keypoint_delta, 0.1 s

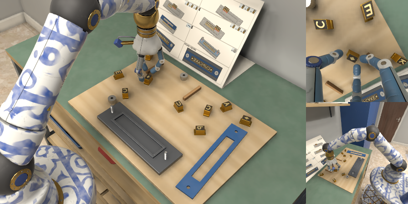R -35 722 844, -1 100 0, 45 0 89, 34, tips 0 -43 147, 14 8 147, -14 8 147. Base. Camera 778, -2 72 69, 100 2 0

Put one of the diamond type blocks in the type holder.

R503502500503501504499500496t500500500i499500500m500500500
